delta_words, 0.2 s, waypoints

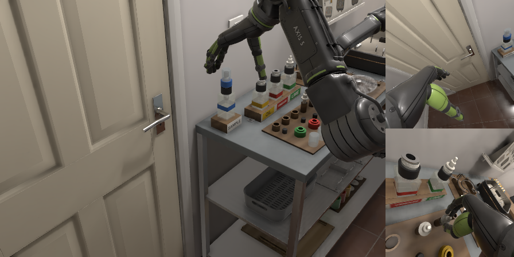R 447 745 1408, 1 100 -1, 5 1 100, 21, tips 15 30 124, 23 66 125, 6 66 125, -10 40 65, -21 39 59. L 88 389 838, 0 100 0, 86 0 -52, 96, tips 15 12 123, 21 -106 124, 4 -106 125, -13 -107 122, -28 -104 102. Base. Camera 831, -2 54 84, 100 4 0

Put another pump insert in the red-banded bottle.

R right 0 close 3t500504499i500498500m500498499r500500499l500500499 L right 0 B500500500
